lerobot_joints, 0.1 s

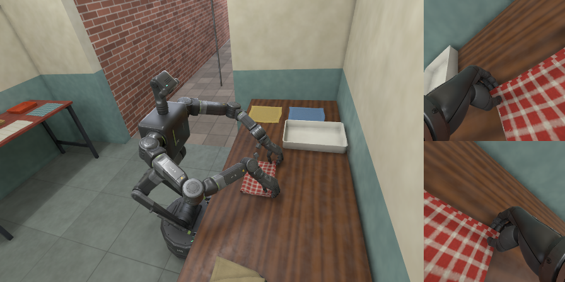R joints 73 28 -76 81 44 -67 57, 617 -113 24, -3 6 -100, 100 0 -3, 22, tips 15 28 124, 21 65 125, 4 65 125, -13 66 122, -28 68 109. L joints 75 29 -79 82 45 -66 59, 616 118 24, -3 -5 -100, -100 -1 4, 21, tips 14 -29 124, 21 -65 125, 4 -65 125, -13 -65 122, -28 -67 109. Torso joints 252. Base. Camera 709 -959 986, -33 74 -58, 94 31 -13
{"right_j1.pos": 73.1, "right_j2.pos": 28.3, "right_j3.pos": -76.1, "right_j4.pos": 81.4, "right_j5.pos": 44.2, "right_j6.pos": -66.9, "right_j7.pos": 57.3, "right_grip.pos": 23, "right_thumb_x.pos": 14.6, "right_thumb_y.pos": 28.4, "right_thumb_z.pos": 124.3, "right_index_x.pos": 21.3, "right_index_y.pos": 65.2, "right_index_z.pos": 124.9, "right_middle_x.pos": 4.4, "right_middle_y.pos": 65.2, "right_middle_z.pos": 125.0, "right_ring_x.pos": -12.7, "right_ring_y.pos": 65.7, "right_ring_z.pos": 121.7, "right_little_x.pos": -27.6, "right_little_y.pos": 67.8, "right_little_z.pos": 109.4, "left_j1.pos": 75.1, "left_j2.pos": 29.4, "left_j3.pos": -79.4, "left_j4.pos": 82.1, "left_j5.pos": 45.5, "left_j6.pos": -65.9, "left_j7.pos": 59.1, "left_grip.pos": 22, "left_thumb_x.pos": 14.5, "left_thumb_y.pos": -28.7, "left_thumb_z.pos": 124.4, "left_index_x.pos": 21.1, "left_index_y.pos": -65.1, "left_index_z.pos": 125.1, "left_middle_x.pos": 4.0, "left_middle_y.pos": -64.9, "left_middle_z.pos": 125.1, "left_ring_x.pos": -12.6, "left_ring_y.pos": -65.1, "left_ring_z.pos": 121.7, "left_little_x.pos": -27.7, "left_little_y.pos": -67.2, "left_little_z.pos": 109.3, "t1.pos": 252.4, "forward.pos": 0.0, "left.pos": 0.0, "turn_left.pos": 0.0}

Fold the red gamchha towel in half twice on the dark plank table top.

{"right_j1.pos": 72.9, "right_j2.pos": 28.2, "right_j3.pos": -76.3, "right_j4.pos": 81.1, "right_j5.pos": 42.7, "right_j6.pos": -65.7, "right_j7.pos": 57.8, "right_grip.pos": 28, "right_thumb_x.pos": 14.6, "right_thumb_y.pos": 25.4, "right_thumb_z.pos": 124.3, "right_index_x.pos": 21.3, "right_index_y.pos": 68.2, "right_index_z.pos": 124.9, "right_middle_x.pos": 4.4, "right_middle_y.pos": 68.2, "right_middle_z.pos": 124.9, "right_ring_x.pos": -12.7, "right_ring_y.pos": 68.0, "right_ring_z.pos": 121.7, "right_little_x.pos": -27.7, "right_little_y.pos": 70.8, "right_little_z.pos": 109.4, "left_j1.pos": 74.9, "left_j2.pos": 29.2, "left_j3.pos": -79.4, "left_j4.pos": 81.8, "left_j5.pos": 44.0, "left_j6.pos": -64.8, "left_j7.pos": 59.5, "left_grip.pos": 29, "left_thumb_x.pos": 15.5, "left_thumb_y.pos": -24.7, "left_thumb_z.pos": 124.4, "left_index_x.pos": 21.1, "left_index_y.pos": -68.1, "left_index_z.pos": 125.1, "left_middle_x.pos": 4.1, "left_middle_y.pos": -68.9, "left_middle_z.pos": 125.1, "left_ring_x.pos": -12.6, "left_ring_y.pos": -69.1, "left_ring_z.pos": 121.7, "left_little_x.pos": -27.7, "left_little_y.pos": -71.1, "left_little_z.pos": 109.3, "t1.pos": 252.4, "forward.pos": 0.0, "left.pos": 0.0, "turn_left.pos": 0.0}
